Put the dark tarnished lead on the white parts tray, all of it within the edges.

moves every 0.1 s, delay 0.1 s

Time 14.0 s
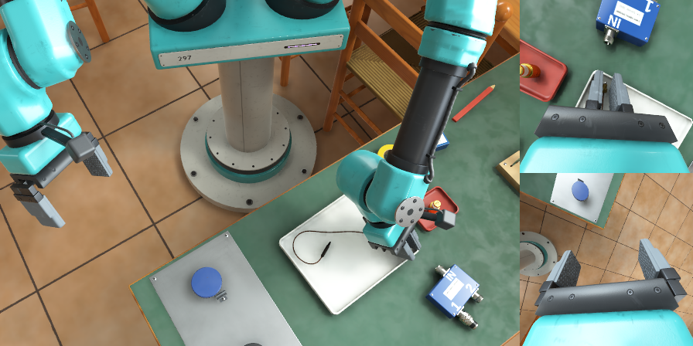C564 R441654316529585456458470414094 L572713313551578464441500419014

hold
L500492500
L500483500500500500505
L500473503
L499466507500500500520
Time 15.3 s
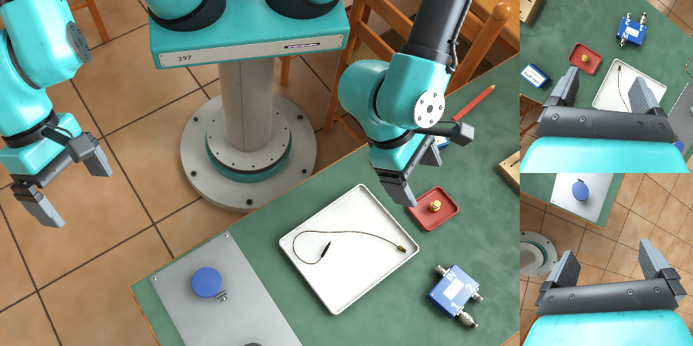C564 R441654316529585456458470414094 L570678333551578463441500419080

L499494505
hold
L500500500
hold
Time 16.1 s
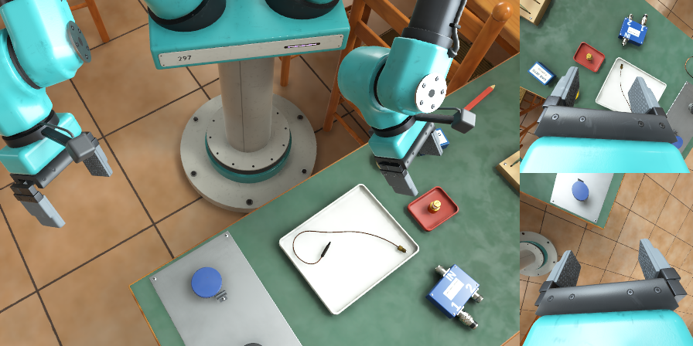C564 R441654316529585456458470414094 L570675335551578463441500419080

hold
hold
hold
hold
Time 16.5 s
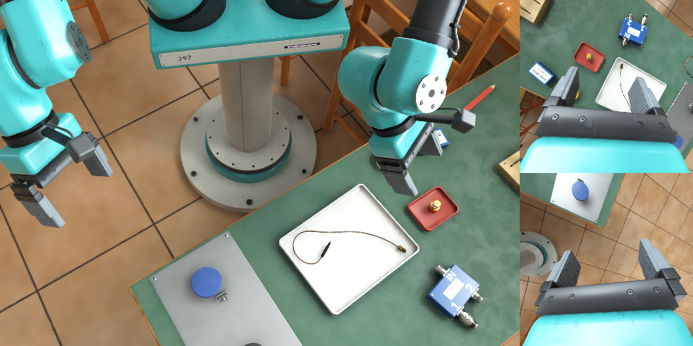C564 R441654316529585456458470414094 L570675335551578463441500419080

done
